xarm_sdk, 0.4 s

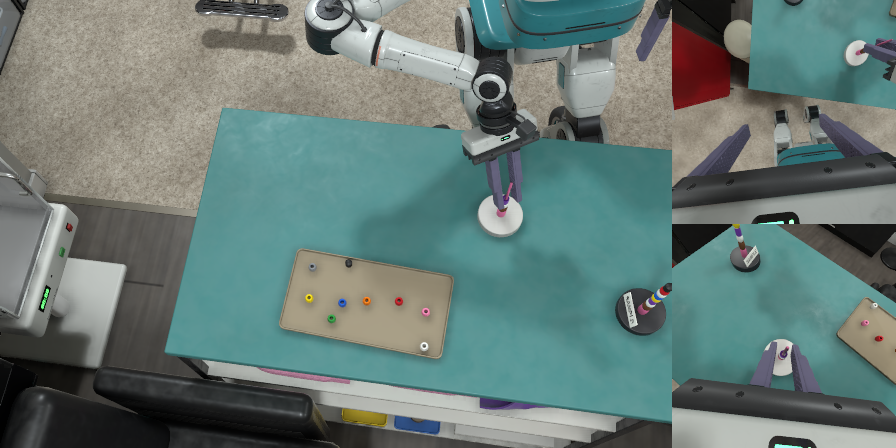R 468 -228 898, 48 12 -87, 25 -97 0, 26. L 325 78 1109, 0 0 -100, 0 -100 0, 128. Base. Camera 1017 -551 2194, -39 -1 -92, 14 99 -6
right.set_servo_cartesian([468.0, -228.0, 898.3, 179.8, -29.9, 14.6])
right.set_gripper_position(175)
left.set_servo_cartesian([325.1, 77.6, 1109.2, 180.0, 0.0, 0.0])
left.set_gripper_position(850)
base.move(0.0, 0.0, 0.0)

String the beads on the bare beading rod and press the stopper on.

right.set_servo_cartesian([429.2, -263.7, 898.2, 180.3, -29.8, 12.8])
left.set_servo_cartesian([324.8, 77.5, 1109.2, 180.0, 0.0, 0.0])
